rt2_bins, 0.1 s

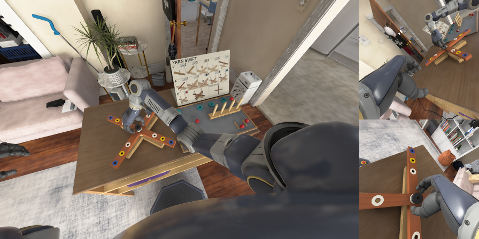R 487 88 105, 3 -11 -99, -32 94 -11, 47, tips 15 16 124, 24 78 126, 6 78 125, -10 40 66, -21 39 59. L 382 473 244, 26 -31 -91, -58 70 -41, 56, tips 15 -11 125, 21 -82 126, 4 -82 125, -13 -83 122, -27 -84 109. Base. Head -19 56. Camera 101 -20 670, 53 -18 -83, -32 -95 0

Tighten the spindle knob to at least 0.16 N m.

0 128 128 128 127 128 170 130 128 128 128 128 128 128 128 128 128 128 128 128 128 128 128 128 128 128 128 128 128 106 128 128 128 128 128 128 128 128 128 128 128 128 128 128 128 128 128 128 128 128
